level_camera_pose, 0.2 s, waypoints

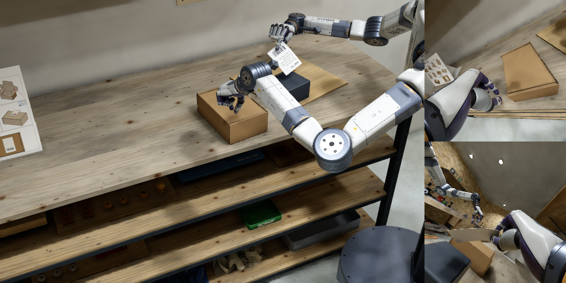R 217 937 1791, -42 50 -76, -24 -87 -44, 0, tips 15 44 123, 17 54 125, 6 46 62, -10 43 55, -22 42 51. L 38 954 1420, 0 99 11, 70 8 -71, 0, tips 15 -37 124, 16 -57 125, 6 -43 74, -10 -40 66, -21 -39 60. Base. Camera 1121, -2 61 79, 100 3 0
R554734698458550424476413456000t500500500i500500500m500500500r500500500l500500500 L510738605500599511570508429000t500500500i500500500m500500500r500500500l500500500 B500500500

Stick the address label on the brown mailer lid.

R551733694447548430472412461000t502510496i501490496l501499501 L509738605501599512570508429000m500500499
